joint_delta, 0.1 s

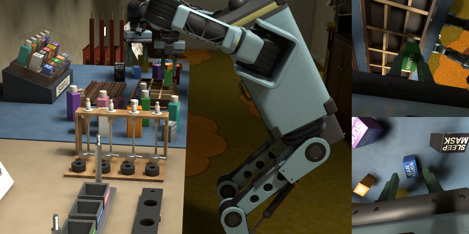R joints 122 53 -83 103 92 -98 119, 516 -287 84, 1 -1 -100, 93 36 1, 52. L joints 142 13 -99 114 -72 79 7, 369 -3 96, 0 1 -100, -100 1 0, 29. Torso joints 357. Base. Camera 298 1829 525, 2 -95 -31, -100 -3 4

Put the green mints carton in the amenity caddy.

R487502496501490512497500 L485496486505478487508495 B500500500
